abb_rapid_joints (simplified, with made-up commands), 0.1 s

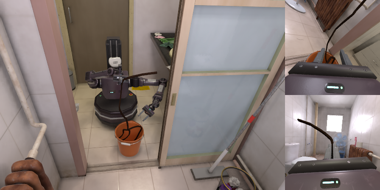R joints 132 2 -94 53 -30 -39 -72, 706 59 914, 94 10 32, 5 -99 16, 4. L joints 99 85 -100 111 -15 23 -61, 576 229 449, 62 -74 -26, -52 -64 56, 50. Torso joints 30. Camera 1818 22 1556, -82 13 -56, 13 99 4
T_ROB_R: MoveAbsJ [132.3,2.5,-94.0,53.0,-29.6,-38.5,-71.5], v10, fine, tool0;
T_ROB_R: g_MoveTo 3.8;
T_ROB_L: MoveAbsJ [99.3,84.9,-100.5,111.4,-14.9,22.7,-60.5], v10, fine, tool0;
T_ROB_L: g_MoveTo 50.1;
Set_torso [29.9];

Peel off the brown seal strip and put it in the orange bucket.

T_ROB_R: MoveAbsJ [132.3,2.4,-94.0,53.0,-29.7,-38.6,-71.5], v10, fine, tool0;
T_ROB_R: g_MoveTo 0.4;
T_ROB_L: MoveAbsJ [101.1,83.7,-98.6,113.9,-23.1,17.8,-53.2], v100, fine, tool0;
